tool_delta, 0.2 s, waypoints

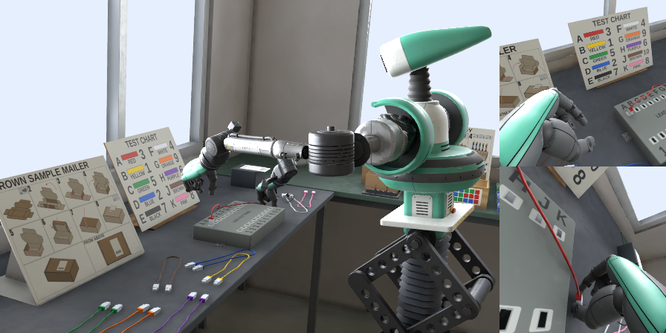R 105 614 2170, 20 94 28, -73 -5 68, 9, tips 15 30 124, 15 63 125, 6 44 74, -10 40 66, -22 39 60. L -96 431 1665, 22 86 45, 89 1 -46, 9, tips 15 -29 125, 15 -64 125, 6 -44 74, -10 -41 66, -22 -39 59. Base. Camera 635, 1 21 98, 100 -6 0

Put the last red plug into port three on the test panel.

R500500500500500500491t500507500i501494500m500500500r500500499l500500500 L499501500501501499501t500500500i501501500m500500500r500500500l501500499 B500500501
